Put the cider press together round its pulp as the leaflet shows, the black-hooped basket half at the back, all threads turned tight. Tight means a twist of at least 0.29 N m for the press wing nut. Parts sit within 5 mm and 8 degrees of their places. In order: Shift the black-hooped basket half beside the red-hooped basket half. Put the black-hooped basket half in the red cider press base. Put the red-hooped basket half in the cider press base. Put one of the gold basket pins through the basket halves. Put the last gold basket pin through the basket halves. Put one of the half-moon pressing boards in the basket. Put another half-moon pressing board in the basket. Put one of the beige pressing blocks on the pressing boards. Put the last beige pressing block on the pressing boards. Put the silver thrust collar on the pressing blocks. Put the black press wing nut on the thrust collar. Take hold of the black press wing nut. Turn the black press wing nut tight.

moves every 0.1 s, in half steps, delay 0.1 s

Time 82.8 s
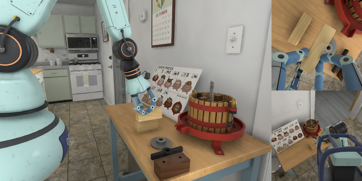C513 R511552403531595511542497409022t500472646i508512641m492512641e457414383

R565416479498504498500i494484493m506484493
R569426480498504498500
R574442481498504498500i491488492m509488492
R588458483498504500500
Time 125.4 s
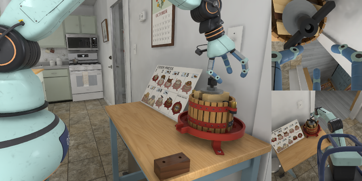C513 R585519398546589505589454501070t500459646i538522646m462522647e479431380

R443502570t500497501
R474502587t500497500
R514504589
R546502579t500498500
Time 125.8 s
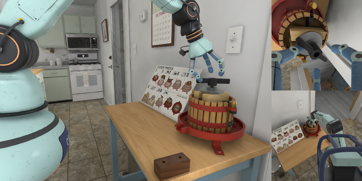C513 R575520413546589505589454501072t500456647i538522646m462522647e472425385

R575502550t500499500
R589502519
R586502479
R573502447t500502500
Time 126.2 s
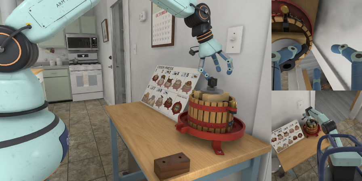C513 R591520422545589505589455501073t500454647i538522646m462522647e482438391

R544500422
R511500410t500503499
R471500416
R439502430
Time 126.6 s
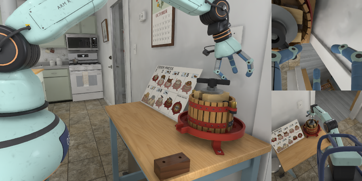C513 R598520405545589505589455501071t500456646i538522646m462522647e488443385

R417500463
R413500491
R442502503t500498501
hold
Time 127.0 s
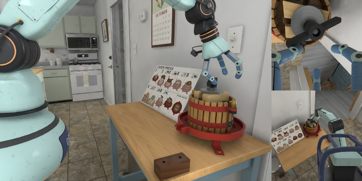C513 R581520398546589505589454501071t500458646i538522646m462522647e477428380

R500502502
hold
Rt500499500
hold
